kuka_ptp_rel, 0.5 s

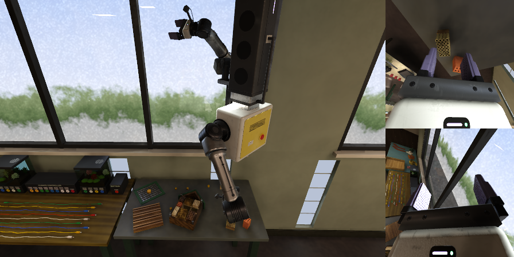R joints 142 -8 -60 60 57 -75 17, 400 175 1212, 90 44 -1, 36 -72 59, 94. L joints -52 19 -40 114 -24 -64 64, -59 115 131, 1 1 -100, 23 -97 0, 53. Torso joints 702. Base. Camera -566 891 1189, 67 -59 -44, -66 -75 0

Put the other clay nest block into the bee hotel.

L: PTP_REL {A1 -1.67, A2 -8.08, A3 -5.61, A4 -14.20, A5 -12.83, A6 6.37, A7 4.87}
